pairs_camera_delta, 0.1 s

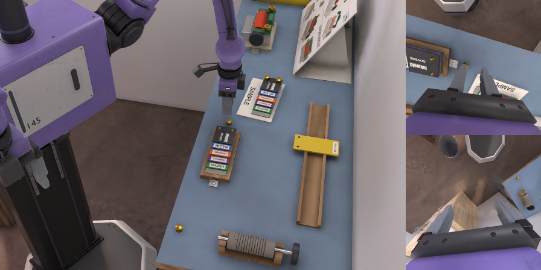R -305 101 778, 0 70 71, 67 -53 52, 94. L 74 -87 1440, 0 70 71, 14 -70 70, 34. Base. Camera 1018, 0 -70 -71

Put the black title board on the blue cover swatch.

R: position x=+0 y=+0 z=+0 | L: position x=+0 y=+12 z=-12 | base forward=+0 left=+0 turn_left=+0.0
